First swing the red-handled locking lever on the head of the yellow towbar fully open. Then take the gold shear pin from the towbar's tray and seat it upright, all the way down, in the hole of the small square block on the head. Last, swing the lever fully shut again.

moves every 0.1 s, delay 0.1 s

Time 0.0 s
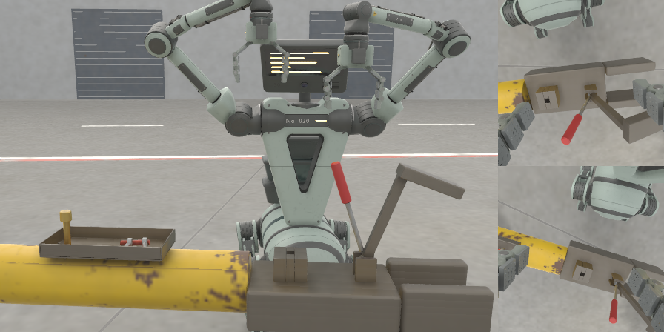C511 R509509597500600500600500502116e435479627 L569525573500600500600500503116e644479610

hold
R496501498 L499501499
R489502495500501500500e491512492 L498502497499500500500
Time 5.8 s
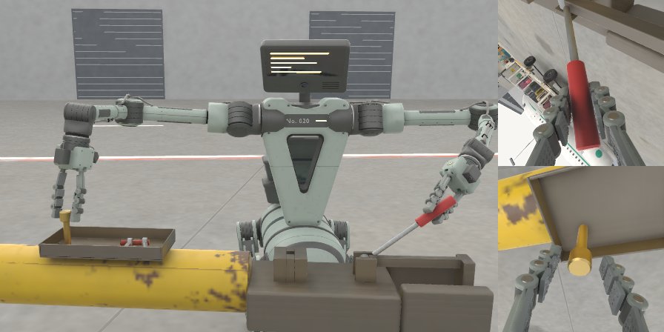C511 R389587538487597478588500452051e406533636 L610582527435547440562579495023e686537639

hold
hold
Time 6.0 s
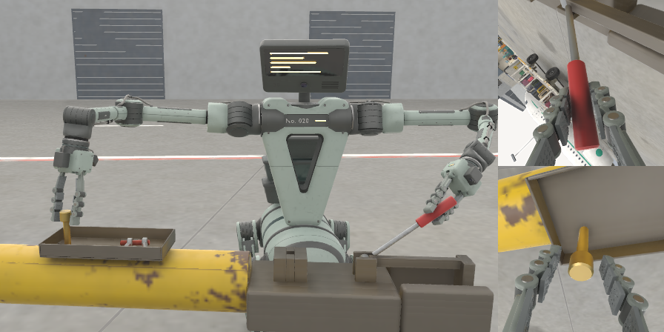C511 R389588538488597478588500452051e406534636 L610582527435547440561579495023e686537639

hold
R501500500500500500460
R501500500500500500460
R500499500500500500460
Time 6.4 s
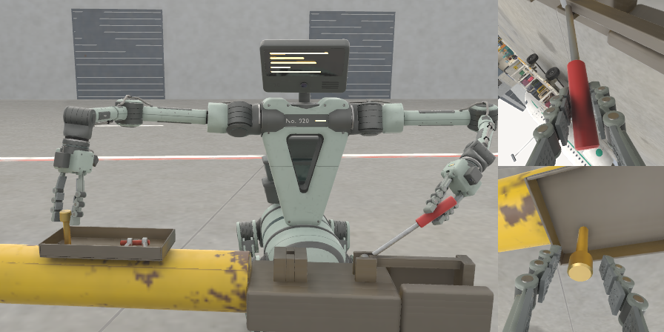C511 R389588538488597478588500452051e406534636 L610582527435547440561579495023e686537639

hold
hold
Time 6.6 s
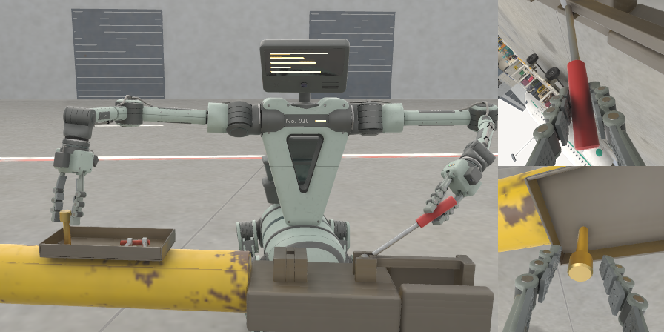C511 R389588538488597477588500452050e406534636 L610582527435547440561579495023e686537639

R501500499500500500460
R501500499500500500464
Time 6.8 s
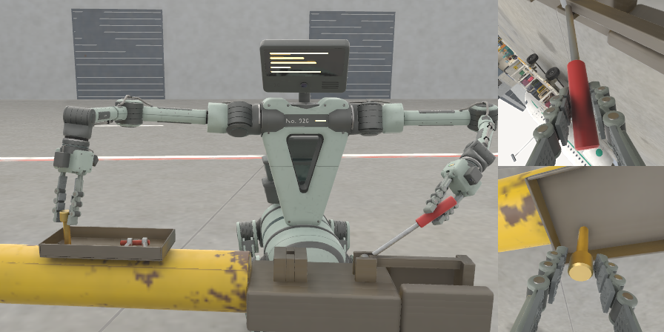C511 R389588538488597477588500452030e406534636 L610582527435547440561579495023e686537639

hold
R500499500
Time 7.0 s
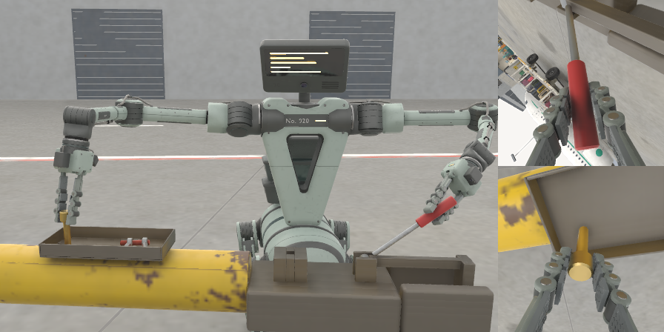C511 R389588538488597477588500452026e406534636 L610582527435547440561579495023e686537639

R500492500
R502484500
